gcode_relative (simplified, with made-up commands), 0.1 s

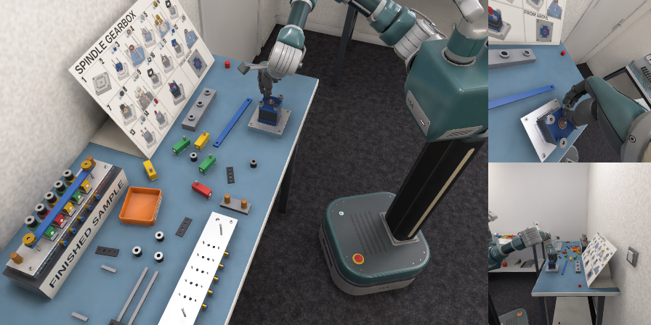R 492 -178 105, -1 1 -100, 3 -100 -1, 7, tips 14 35 124, 24 57 125, 7 57 124, -10 42 56, -22 42 51. Base. Camera 713 698 915, -11 -60 -79, -99 17 0

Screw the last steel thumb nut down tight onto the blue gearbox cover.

G91 G1 X1.3 Y-0.4 Z-0.2 A0.1 B0.0 C-12.2 S0.0
